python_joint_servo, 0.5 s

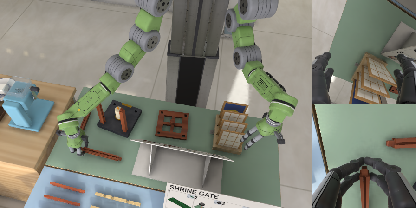R joints 41 18 29 30 153 92 -63, 450 -521 822, 0 0 -100, -99 10 0, 0, tips 18 -4 146, 18 7 147, -18 16 146, -18 -14 146. L joints 15 -34 82 60 128 138 -139, 429 291 1011, 0 0 -100, 32 -95 0, 126, tips 18 74 147, 18 -74 147, -18 -74 147, -18 74 147. Torso joints 841. Base. Camera 1034 -101 2031, -59 -5 -80, -9 100 0
right.servo_j([0.718, 0.312, 0.505, 0.528, 2.666, 1.598, -1.091])
right.gripper.move(0.000)
right.move_thumb(0.018, -0.004, 0.146)
right.move_index(0.018, 0.007, 0.147)
right.move_middle(-0.018, 0.016, 0.146)
right.move_ring(-0.018, -0.014, 0.146)
left.servo_j([0.268, -0.589, 1.435, 1.040, 2.231, 2.406, -2.427])
left.gripper.move(0.126)
left.move_thumb(0.018, 0.074, 0.147)
left.move_index(0.018, -0.074, 0.147)
left.move_middle(-0.018, -0.074, 0.147)
left.move_ring(-0.018, 0.074, 0.147)
torso.move(0.841)
base.move(0.000, 0.000, 0.000)

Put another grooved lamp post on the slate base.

right.servo_j([0.717, 0.133, 0.870, 0.637, 2.476, 2.006, -1.281])
right.move_thumb(0.018, 0.002, 0.144)
right.move_index(0.018, -0.002, 0.143)
right.move_middle(-0.018, 0.007, 0.143)
right.move_ring(-0.018, -0.005, 0.143)
left.servo_j([0.268, -0.588, 1.434, 1.040, 2.231, 2.405, -2.427])
